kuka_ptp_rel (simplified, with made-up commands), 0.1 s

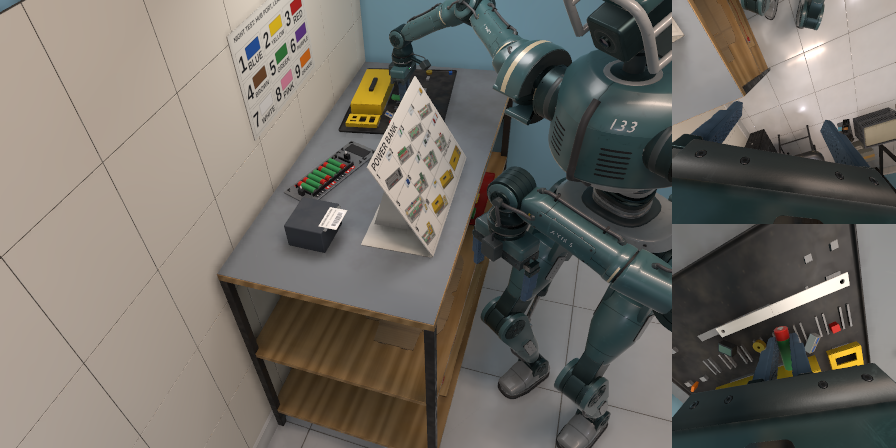R joints 61 116 -116 56 135 -58 -18, -17 -777 68, -1 -1 -100, 86 51 -1, 17. L joints 87 26 -75 106 91 -104 79, 411 67 223, 0 0 -100, 0 100 0, 110. Torso joints 414. Base. Camera 973 539 1044, -33 -66 -68, -83 54 -13

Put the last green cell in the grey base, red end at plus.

R: PTP_REL {A1 -1.84, A2 2.39, A3 -0.81, A4 4.11, A5 1.38, A6 2.68, A7 10.04}
R: GRIP(10.4)
L: PTP_REL {A1 0.01, A2 -0.06, A3 -0.02, A4 -0.05, A5 -0.01, A6 -0.01, A7 0.01}
